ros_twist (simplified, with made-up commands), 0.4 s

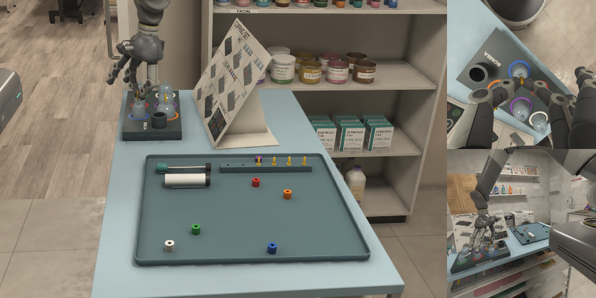R 426 392 109, -16 -3 -99, -66 75 9, 1, tips 0 -13 175, 30 103 172, 0 11 177, -30 103 172. Base. Camera 546 -1118 703, 8 88 -46, 100 -7 3

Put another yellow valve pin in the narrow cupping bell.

twist: {linear: {x: 0.000, y: 0.001, z: -0.015}, angular: {x: 0.00, y: 0.00, z: 0.00}}
gripper: {position: 0.000}
thumb: {thumb_x: 0.000, thumb_y: 0.000, thumb_z: 0.000}
index: {index_x: 0.000, index_y: 0.000, index_z: 0.000}
middle: {middle_x: 0.000, middle_y: 0.000, middle_z: 0.000}
ring: {ring_x: 0.000, ring_y: 0.000, ring_z: 0.000}
cmd_vel: {linear: {x: 0.000, y: 0.000}, angular: {z: 0.000}}
